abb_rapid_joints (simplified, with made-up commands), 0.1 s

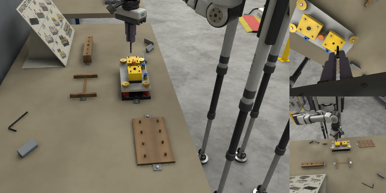R joints 50 101 -71 120 -71 101 -154, 625 80 181, 0 -1 -100, 73 -68 1, 8. Torso joints 619. Base. Camera 688 1062 608, -10 -81 -58, -99 11 2
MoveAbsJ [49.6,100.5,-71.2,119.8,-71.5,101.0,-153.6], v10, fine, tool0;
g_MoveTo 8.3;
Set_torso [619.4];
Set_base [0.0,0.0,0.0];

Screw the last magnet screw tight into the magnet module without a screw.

MoveAbsJ [48.7,100.4,-71.3,120.9,-71.3,100.4,-152.8], v100, fine, tool0;
g_MoveTo 0.4;
Set_base [-0.2,-0.2,0.0];
